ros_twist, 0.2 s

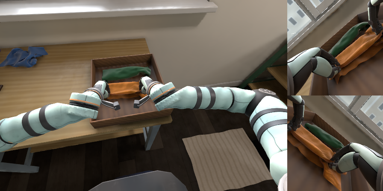R 516 -89 33, 22 16 -96, 97 0 23, 1, tips 13 35 103, 18 47 104, 4 49 104. L 520 58 32, 22 -15 -96, -97 1 -22, 0, tips 13 -37 102, 18 -48 104, 4 -46 103. Base. Camera 199 -16 492, 53 -14 -84, -18 -98 5

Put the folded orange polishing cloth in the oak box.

right_twist: {linear: {x: -0.020, y: -0.001, z: 0.000}, angular: {x: 0.00, y: 0.02, z: 0.00}}
right_gripper: {position: 0.000}
right_thumb: {thumb_x: 0.000, thumb_y: 0.000, thumb_z: 0.000}
right_index: {index_x: 0.000, index_y: 0.000, index_z: 0.000}
right_middle: {middle_x: 0.000, middle_y: 0.000, middle_z: 0.000}
left_twist: {linear: {x: -0.017, y: -0.002, z: -0.003}, angular: {x: -0.02, y: 0.03, z: 0.00}}
left_gripper: {position: 0.000}
left_thumb: {thumb_x: 0.000, thumb_y: 0.000, thumb_z: 0.000}
left_index: {index_x: 0.000, index_y: 0.000, index_z: 0.000}
left_middle: {middle_x: 0.000, middle_y: 0.000, middle_z: 0.000}
cmd_vel: {linear: {x: 0.000, y: 0.000}, angular: {z: 0.00}}
